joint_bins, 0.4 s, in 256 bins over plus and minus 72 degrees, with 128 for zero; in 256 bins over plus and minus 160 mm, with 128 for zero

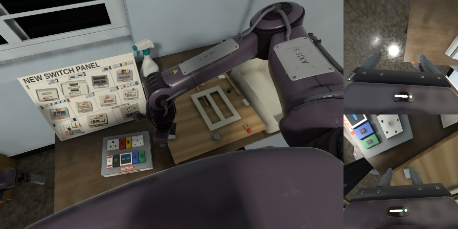R joints 88 27 -113 116 -68 -12 114, 349 -73 99, 1 1 -100, 89 -46 0, 48. L joints 94 92 -112 116 -73 -8 112, 332 421 127, 0 0 -100, 0 -100 0, 110. Torso joints 743. Base. Head -20 60. Camera 117 -21 697, 47 -17 -87, -34 -94 0

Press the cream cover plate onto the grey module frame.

131 163 124 132 132 127 137 111 128 128 128 128 128 128 128 255 127 128 128 128 128 128
